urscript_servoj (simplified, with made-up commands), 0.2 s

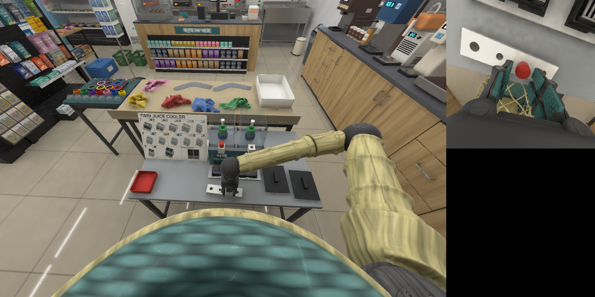R joints 79 34 69 130 -115 -76 102, 460 -22 63, 0 0 -100, -3 -100 0, 40. Torso joints 694. Base. Head 1 50. Camera 127 2 819, 64 2 -77, 3 -100 0
servoj([1.3812, 0.5892, 1.2118, 2.2620, -2.0043, -1.3267, 1.7827])
rq_move(164)
set_torso([0.694])
set_base([0.000, 0.000, 0.0000])
set_head([0.0253, 0.8795])

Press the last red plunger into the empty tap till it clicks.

servoj([1.3808, 0.5871, 1.2118, 2.2605, -2.0040, -1.3264, 1.7832])
rq_move(223)
set_base([0.000, 0.000, -0.0002])
